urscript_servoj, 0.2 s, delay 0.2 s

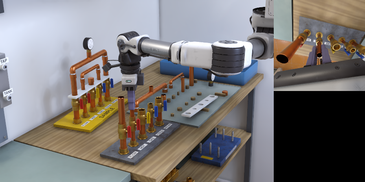R joints -91 95 90 106 85 89 140, 623 303 168, 0 0 -100, 43 -90 0, 14. Torso joints 682. Base. Camera -157 1541 756, 49 -80 -34, -86 -51 -4
servoj([-1.5955, 1.6584, 1.5633, 1.8486, 1.4823, 1.5549, 2.4474])
rq_move(222)
set_torso([0.682])
set_base([0.000, 0.000, 0.0000])

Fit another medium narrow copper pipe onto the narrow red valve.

servoj([-1.5936, 1.6403, 1.5884, 1.8492, 1.5066, 1.5353, 2.4465])
rq_move(254)
